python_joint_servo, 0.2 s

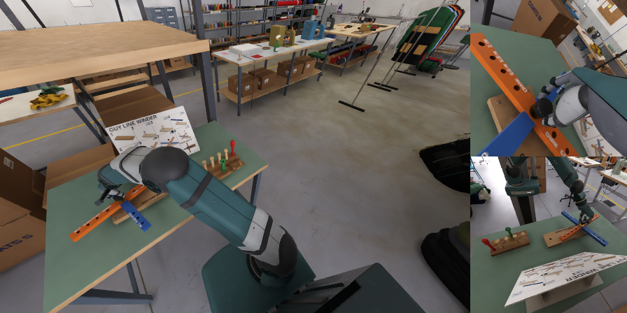R joints -42 46 80 17 0, 567 470 108, 0 0 -100, 75 66 0, 10, tips 0 28 124, 30 61 125, 7 45 69. Torso joints 651. Base. Head -25 47. Camera 12 139 753, 62 -29 -73, -43 -90 0
arm.servo_j([-0.726, 0.799, 1.401, 0.299, 0.000])
arm.gripper.move(0.010)
arm.move_thumb(0.000, 0.028, 0.124)
arm.move_index(0.030, 0.061, 0.125)
arm.move_middle(0.007, 0.045, 0.069)
torso.move(0.651)
base.move(0.000, 0.000, 0.000)
head.move(-0.445, 0.815)

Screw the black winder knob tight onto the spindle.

arm.gripper.move(0.000)
arm.move_thumb(0.013, 0.036, 0.123)
arm.move_index(0.022, 0.054, 0.122)
head.move(-0.442, 0.815)
